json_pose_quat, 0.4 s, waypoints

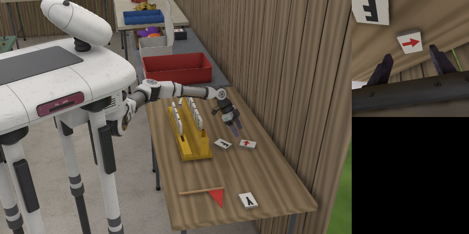R 935 -43 79, 24 -44 -87, 87 49 -1, 70. Base. Camera -350 -1081 1120, 55 66 -51, 76 -65 -2
{"arm": {"position": [0.935, -0.043, 0.079], "rotation": [0.221, 0.489, 0.833, -0.135], "gripper": 0.070}, "base": [0.000, 0.000, 0.000]}

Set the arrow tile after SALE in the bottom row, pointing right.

{"arm": {"position": [0.945, -0.062, 0.017], "rotation": [0.223, 0.486, 0.834, -0.133]}}
